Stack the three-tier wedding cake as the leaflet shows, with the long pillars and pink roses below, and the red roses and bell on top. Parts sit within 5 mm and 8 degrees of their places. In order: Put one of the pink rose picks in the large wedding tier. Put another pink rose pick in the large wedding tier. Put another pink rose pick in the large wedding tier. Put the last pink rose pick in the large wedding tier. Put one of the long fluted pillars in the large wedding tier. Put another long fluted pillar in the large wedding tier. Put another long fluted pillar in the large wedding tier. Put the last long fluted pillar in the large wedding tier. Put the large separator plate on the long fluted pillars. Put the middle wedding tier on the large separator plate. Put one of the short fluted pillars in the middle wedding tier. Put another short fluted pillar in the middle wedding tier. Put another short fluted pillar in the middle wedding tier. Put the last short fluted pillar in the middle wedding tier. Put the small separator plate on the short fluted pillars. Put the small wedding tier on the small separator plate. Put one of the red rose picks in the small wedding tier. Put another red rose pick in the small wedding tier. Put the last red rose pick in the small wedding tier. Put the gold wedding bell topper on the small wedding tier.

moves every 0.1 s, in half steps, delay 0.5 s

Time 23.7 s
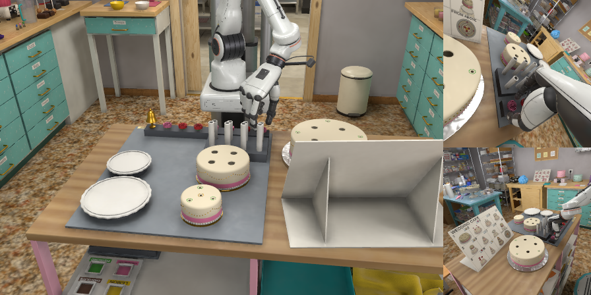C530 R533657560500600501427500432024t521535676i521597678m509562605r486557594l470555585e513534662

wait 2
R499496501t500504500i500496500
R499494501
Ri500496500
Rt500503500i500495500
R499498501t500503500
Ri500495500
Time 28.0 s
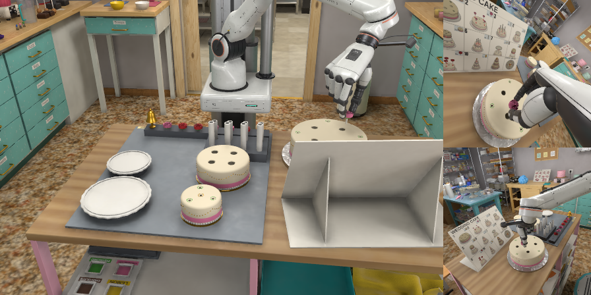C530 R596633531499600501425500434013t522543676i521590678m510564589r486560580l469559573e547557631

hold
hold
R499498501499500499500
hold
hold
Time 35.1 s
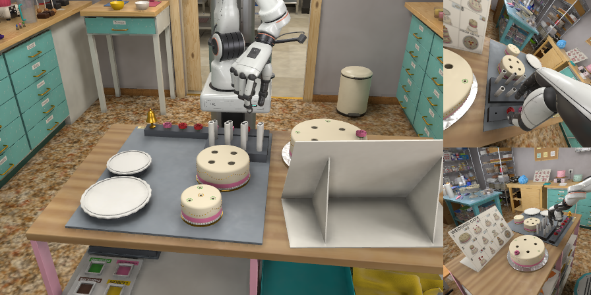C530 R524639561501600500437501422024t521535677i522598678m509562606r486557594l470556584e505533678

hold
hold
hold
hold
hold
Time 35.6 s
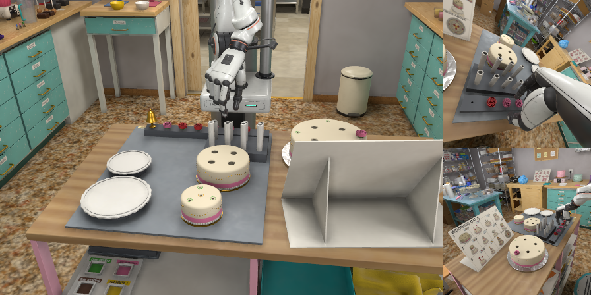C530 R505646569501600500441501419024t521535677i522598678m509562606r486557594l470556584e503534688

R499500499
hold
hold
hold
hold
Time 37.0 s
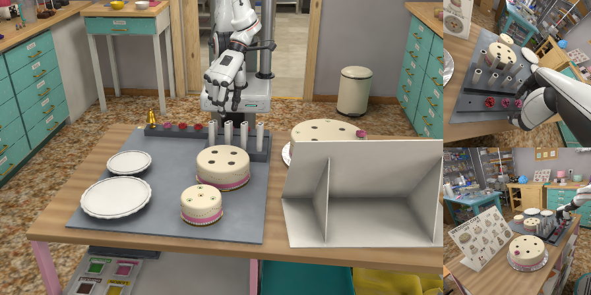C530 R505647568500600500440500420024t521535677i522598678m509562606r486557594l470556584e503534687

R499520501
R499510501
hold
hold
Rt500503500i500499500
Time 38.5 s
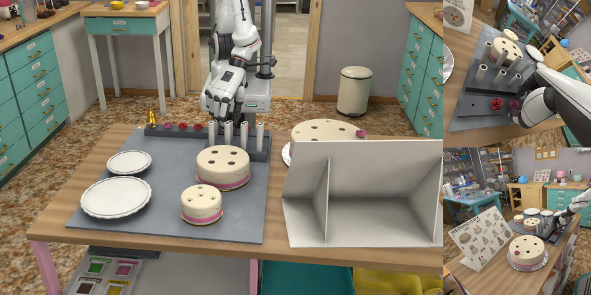C530 R505659564500600500440500420015t521542677i522593678m509562605r486557594l470556584e506533675

Rt501509498m500500495r500500496l501501496
Rm500500495r500500496l501501496
Rr500500496
Rm500500496r500501496l500501497
R499498501t500510498m500500496r499501496l500501497
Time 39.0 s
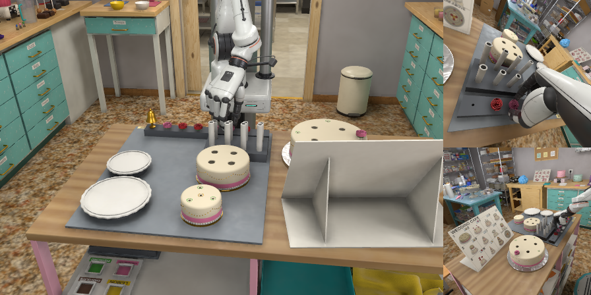C530 R505659564500600500440500420012t522543676i522592678m509561602r486557591l470556582e506533675

R499492501
R500482500m500500496r499501496l500501497
R500470500
R501458499m500501497r500502498l500501498
R507436495
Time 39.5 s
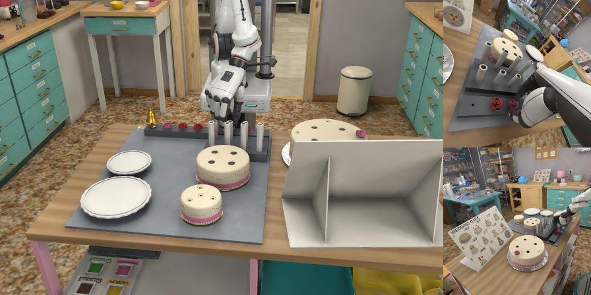C530 R505659564500600500440500420012t522543676i522591677m509562595r487557585l470557576e506533675

R519418491m500502498r500502499
R543424480
R565438467
R580458460
R587470458503502500500
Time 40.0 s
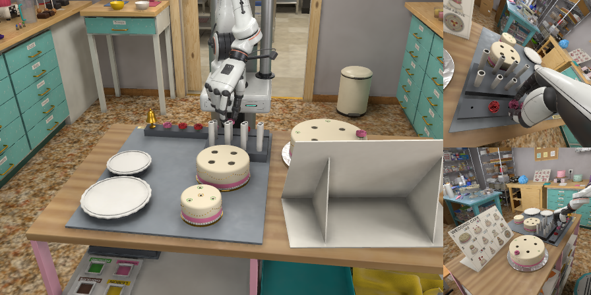C530 R506651564500600500440500420012t521543677i522591677m510562590r486559580l469559573e505533679

R591476456
R593478455
R590482452499500499500
R588486448
R584490444500500497500
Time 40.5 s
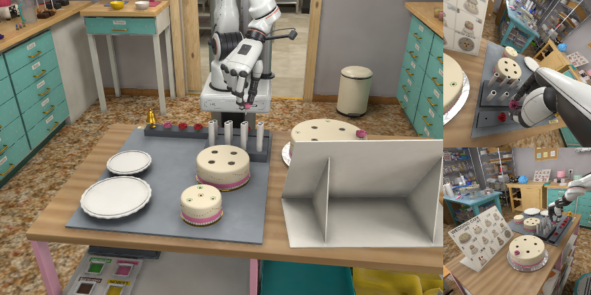C530 R521634556500600500440500420013t521543677i522591677m510564589r486560580l469559572e504533678

R579496440
R576502434499502499500
R572508430
R567514426
R562518424
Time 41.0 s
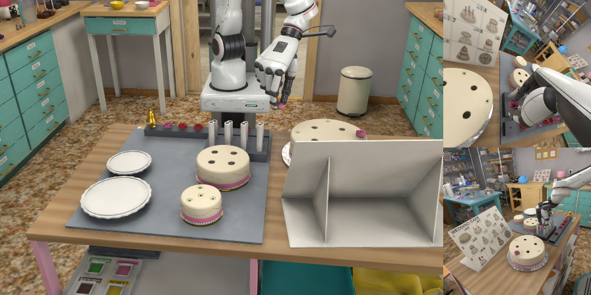C530 R547629542499600500439500421013t521543677i522591677m510564589r486560580l469559572e514535660

R555522425
R545522433497500497500
R530518449
R517510467497500497500
R505502486
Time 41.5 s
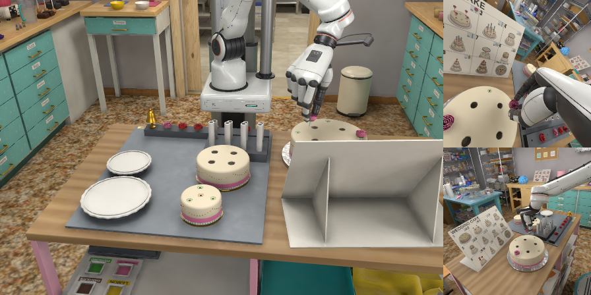C530 R567631523499600501438500422013t521543677i522591677m510564589r486560580l469559572e528544639

hold
hold
hold
R499498501
hold
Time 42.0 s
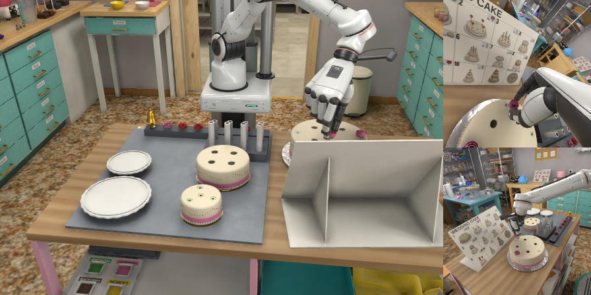C530 R577636509500600501437500422013t521543677i522591677m510564589r486560580l469559572e538557624

R497496503
hold
hold
hold
hold
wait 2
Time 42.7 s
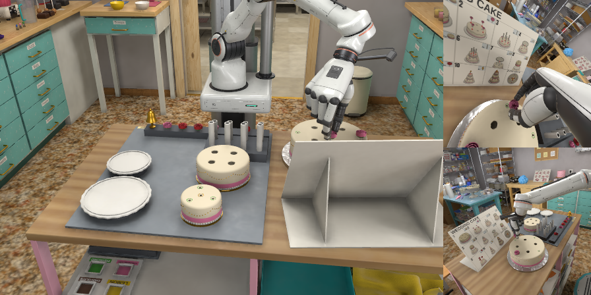C530 R577636509500600500437500422013t521543677i522591677m510564589r486560580l469559572e538557624

R500500500
R500502497
R497504494
R496504496
R496506496
R498506496
R497508497
R497508500
R497508503
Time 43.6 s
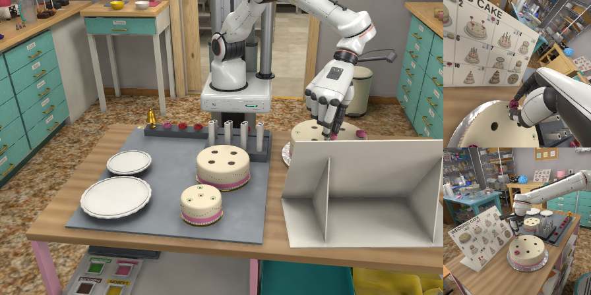C530 R577637507500600500437500422013t521543677i522591677m510564589r486560580l469559572e538558623

R497508503
R497510503
R499510501
R497508500
R497508500
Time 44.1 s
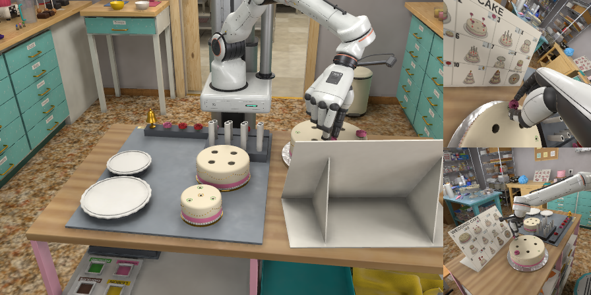C530 R577640506500600500437500422013t521543677i522591677m510564589r486560580l469559572e539559622

R497508503
R497508503
R499504501t500505499i500496499
Rt500499500i500499500
Ri500501500
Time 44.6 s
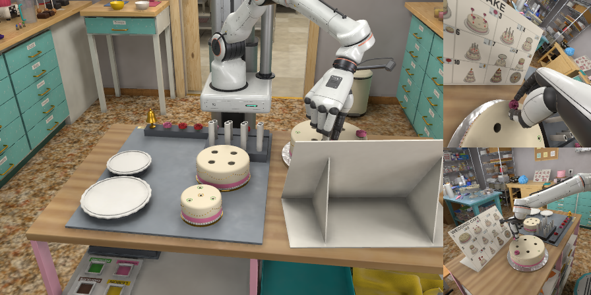C530 R577643506500600500437500422013t521543677i522591677m510564589r486560580l469559572e539559622

Rt500498500i500502500
Rt500498500i500502500
Rt500497500i500503500
R497498503t500496500m500499502r500499501l500499501
Rm500499508r500499502l501498505
Rr500498509l500498504
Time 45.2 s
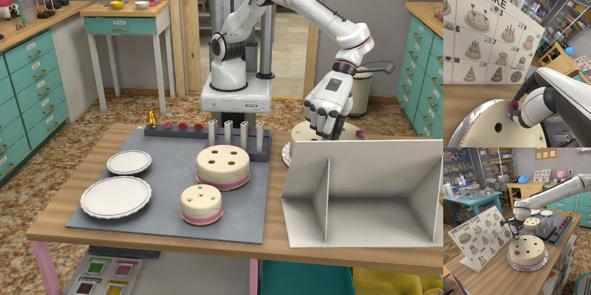C530 R577645506500600500437500422015t521542677i521592678m510564589r486560580l469559572e539560621

R499498501i500501500m500499506r500498507l501498508
Rm499497506
Rm499498506r500500503l501500504
Rr500500503l501500503
Rm500500503r500500503
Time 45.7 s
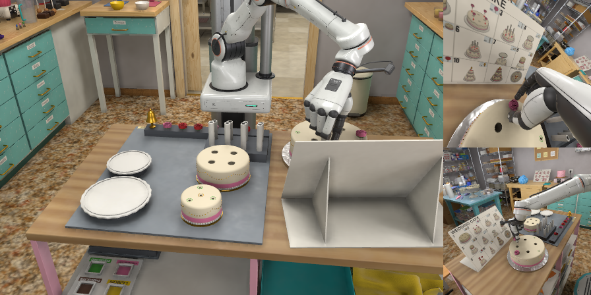C530 R577645506500600500437500422021t521537677i521596678m510563592r486559581l469558574e539559621

Rm500501503r500500503
R499494501r500500503l500500501
R499488501
R497482503m500501502
R497474503
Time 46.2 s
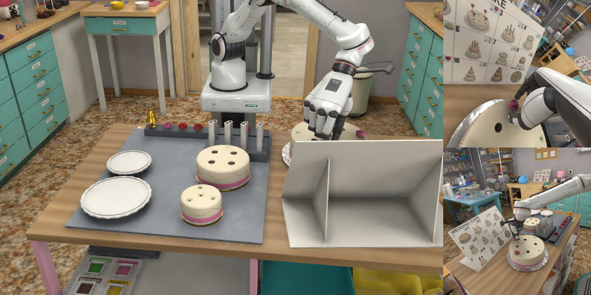C530 R577645506500600500437500422020t521537677i522597678m509560602r486557590l470556582e539560621

R493468507t501498500i500501500m500501501
R485466516
R470470532t500498500
R451480553500498500500
R435488568500496500500
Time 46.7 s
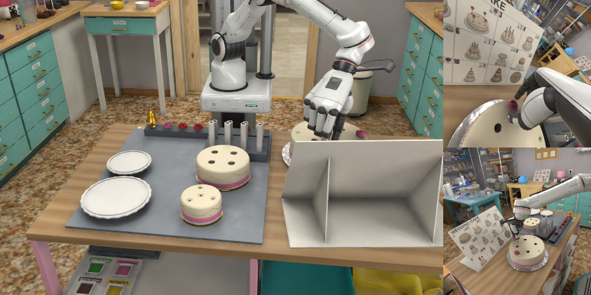C530 R577643506500600500437500422021t521537677i522597678m509561604r486557594l470556584e539559622

R427488577
R427488580501496501500
R426488581
R423490581503498500500
R424492577503498500500
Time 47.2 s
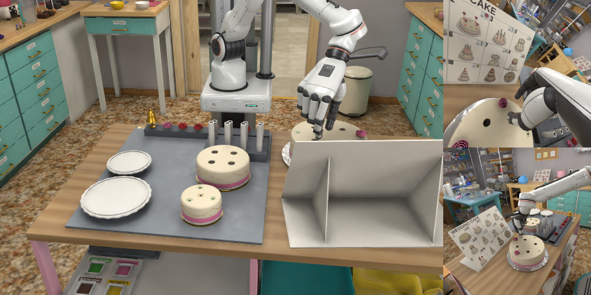C530 R571636513500600500438500422024t521535677i522598678m509561605r486557594l470556584e534551629

R420496576501496501500
R418498572501496501500
R414504568
R412508563501498501500
R411514559501496501500
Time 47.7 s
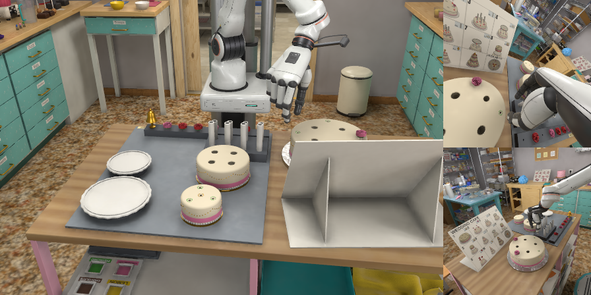C530 R550634534501600499441500419024t521535677i522598678m509561605r486557594l470556584e519537651

R408518557501496501500
R405522551
R404526545501498501500
R408530541501498501500
R414532535500498503500
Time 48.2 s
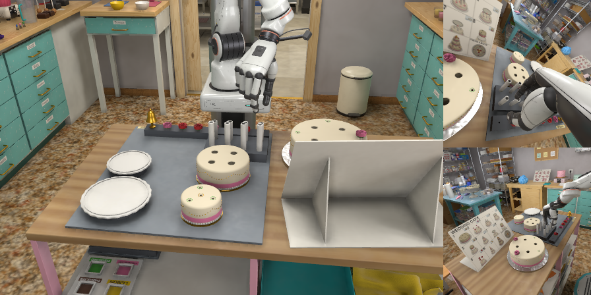C530 R528635553501600499444500417024t521535677i522598678m509561605r486557594l470556584e506533674

R428528526500498503500
R450518516
R471510508
R489504503
hold
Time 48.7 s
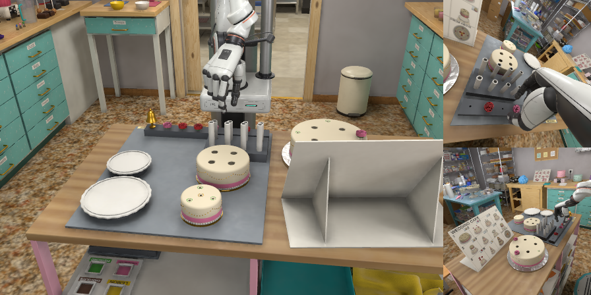C530 R502642567502600500447501415024t521535677i522598678m509561605r486557594l470556584e504534691

R500498500
hold
hold
hold
hold
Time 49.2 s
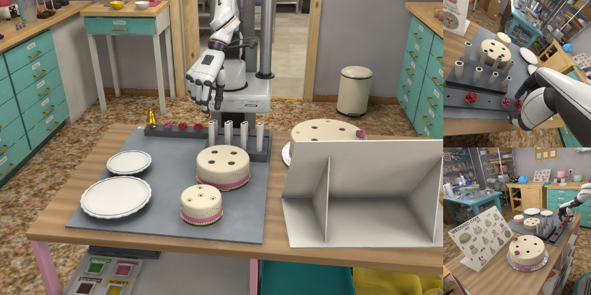C530 R490647571501600500447500415024t521535677i522598678m509561605r486557594l470556584e506535693

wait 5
R501508493
R504518484
R503528479
R505534477
R504536487
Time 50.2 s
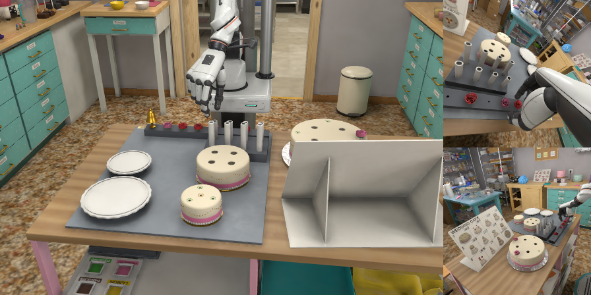C530 R490646571500600500447500415024t521535677i522598678m509561605r486557594l470556584e506535693

R501532496
R499526501
R500520503
R500510503
hold
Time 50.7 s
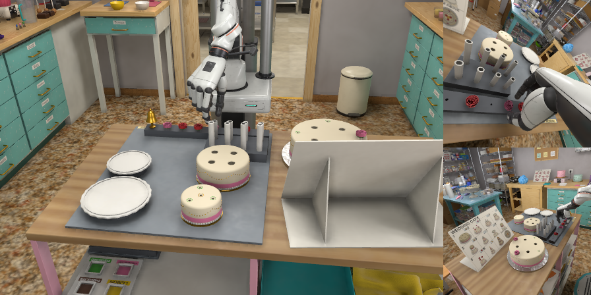C530 R491652567500600500447500415024t521535677i522598678m509561605r486557594l470556584e506534685

hold
Rt500504500i499498500
Rt500506500i499496500
hold
Rt500505500i500495500
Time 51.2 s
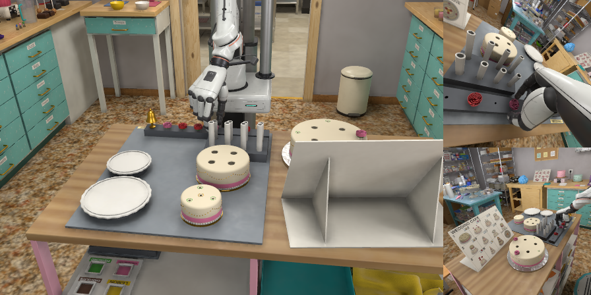C530 R492659566500600500447500415024t521535677i522598678m509561605r486557594l470556584e506533680

Rt500504500i500495500
Rt500504500i500495500
Rt500504500i500499500
Rt500502499i500497499
Rt500505498i501493498m500500498r500500498l501500499
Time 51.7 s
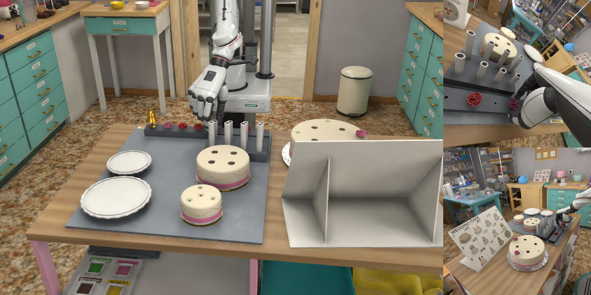C530 R491659566500600500447500415018t521540677i521596678m509561605r486557594l470556584e506533680

Rt501508497i502489497m500499495r500500496l501500496
Rt501509498r500500496
Rm500500495r500500496l501501496
Ri501491498m500500495r500500496l501501496
Rr500500496
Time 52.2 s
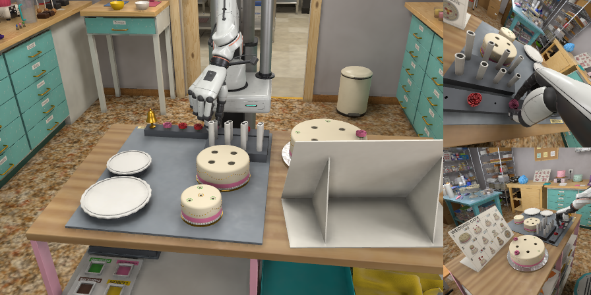C530 R491659566500600500447500415013t521544677i521593678m509562605r486557594l470556584e506533680

Rm500500496r500501496l500501497
R500498500m500500496r499501496l500501497
R500492500
R500484500t501509498m500501496r499501496l500501497
R499472501
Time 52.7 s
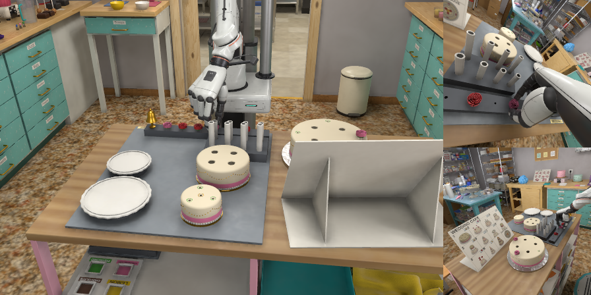C530 R491659566500600500447500415011t522544676i522592678m509561598r486557588l470557579e506533680

R500460500
R510444498m500502498r500502499l500501499
R527438497
R555446493
R579460491r500502499
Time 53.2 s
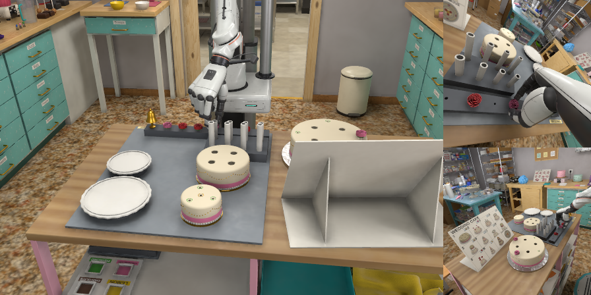C530 R491657566500600500447500415011t522544676i522592678m509561592r486558582l470558574e506533681

R592468489
R599472487
R601472487501502499500
R603472488
R603476488
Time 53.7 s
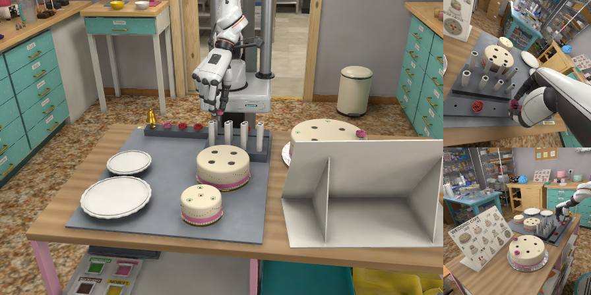C530 R498643565500600499447499415013t522544676i522592678m509564589r486560580l469560572e505534689

R601482487
R604486487503500497500
R604490487
R603496488501500499500
R603502488
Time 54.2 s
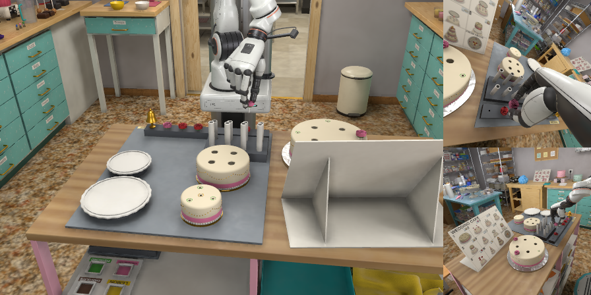C530 R524635562499600499446499416013t522544676i522592678m509564589r486561579l469560572e503533682

R603508488500502497500
R601512487500502497500
R594516489
R585518491
R561516493500500497500
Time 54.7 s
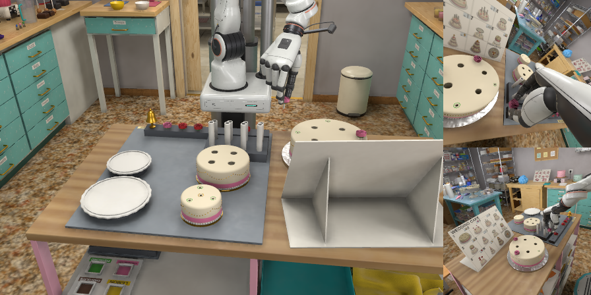C530 R553631559499600500445500416013t522544676i522592678m509564589r486561579l469560572e510533669

R538510497
R517504499
hold
hold
hold
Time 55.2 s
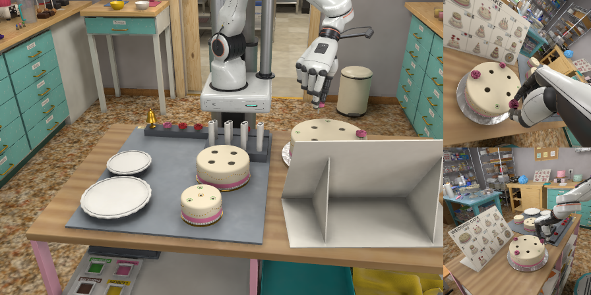C530 R580635555499600500444500417013t522544676i522592678m509564589r486561579l469560572e525538655

hold
hold
hold
R496496502
hold
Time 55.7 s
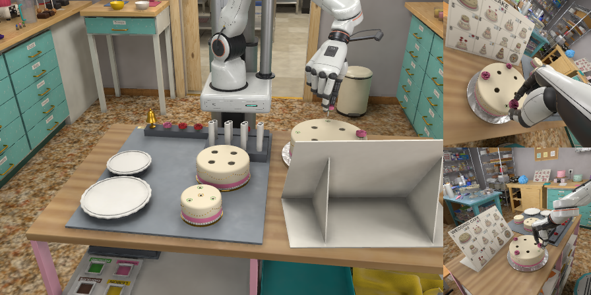C530 R585636555500600500444500417013t522544676i522592678m509564589r486561579l469560572e529539653

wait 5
R500500500
R500504497
R500506494
R498506493
R498506496
R499508499
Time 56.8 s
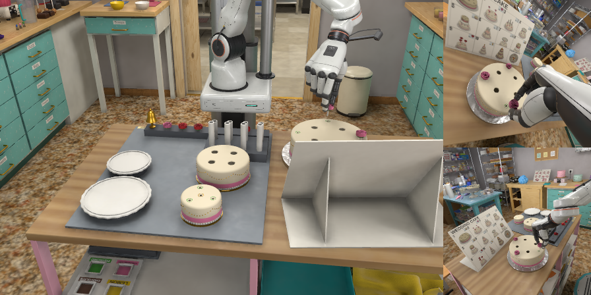C530 R585636555500600500444500417013t522544676i522592678m509564589r486561579l469560572e528539653

R499508499
R497508500
R499508501
R499508501
R499508501
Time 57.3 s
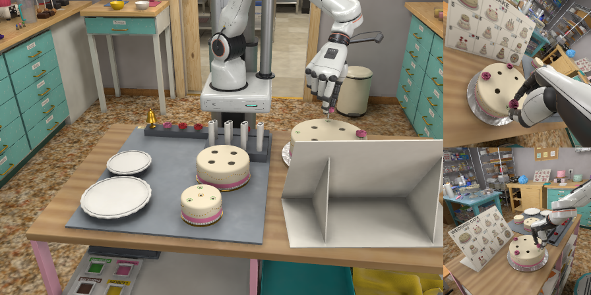C530 R585638553500600500444500417013t522544676i522592678m509564589r486561579l469560572e530540652

R499508501
R499510501
R499510501
R499508501
R499508501
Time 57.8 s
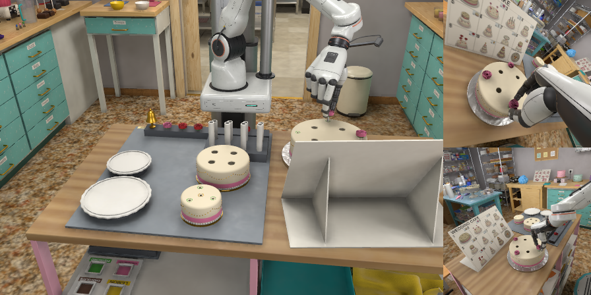C530 R585641553500600500444500417013t522544676i522592678m509564589r486561579l469560572e530540651

R497506503t500505499i500496499
Rt501500500i500499500
R497498500t500499500i500501500
Rt500498500i500502500
Rt499498500i500502500
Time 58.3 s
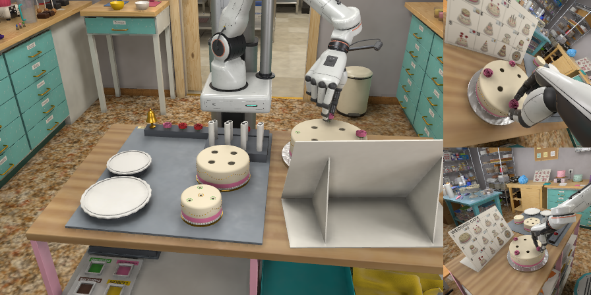C530 R585644553500600500444500417013t522544676i522591678m509564589r486561579l469560572e531540650

Rt500497500i500503500
Rt500495500m500499503r500499502l500499502
Rt500496500m500499508r500496505l501497504
Rm500499508r500497509l501497508
Rm499501507r500499506l501499504
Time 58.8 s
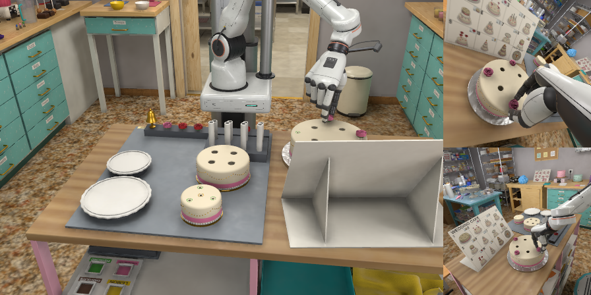C530 R585645553500600500444500417015t522542677i522593678m509564589r486561579l469560572e531541650

Rm499502505r500499503l500499502
Rm500500503r500500503l500500502
Rm500500503
Rm500500503r500500503l501500502
Rm500500503r500500503l501500502
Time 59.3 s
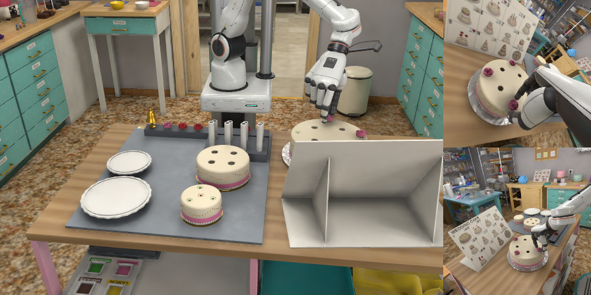C530 R585645553500600500444500417021t522537677i522596678m509563596r486558585l469557577e531541650

R499496501r500500503l500500502
R499490501m500499502r500500503l500500502
R499482501l500499502
R499474501m500499502
R493464502
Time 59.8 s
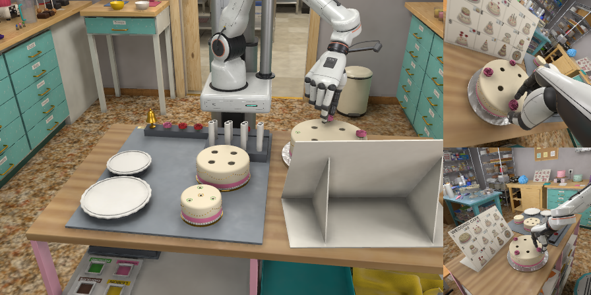C530 R585645553500600500444500417022t522537677i522597678m509563602r486558590l469556581e531541650

R483450504500498500500
R462454506500492500500t500498500i500501500
R435476511500486500500
R414496514500482500500
R403504517500480500500i499501500
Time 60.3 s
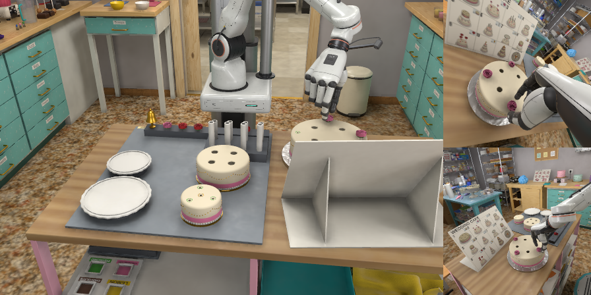C530 R585641553500600500444500417021t522537677i522597678m509562605r486557594l469555584e530540651

R397508517500480500500
R395508518500480500500
R395508518500480500500
R395508518500480500500
R395508518499480501500
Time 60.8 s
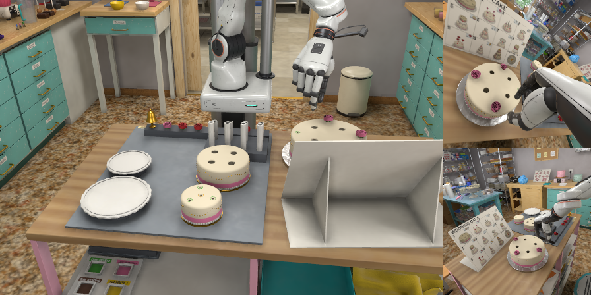C530 R573634555500600500452500412023t521535677i522598678m509562605r486557594l469555584e519535659

R395508518499480501500
R397508517499482501500
R406508514499484501500
R411508514499484501500
R421506512500484500500
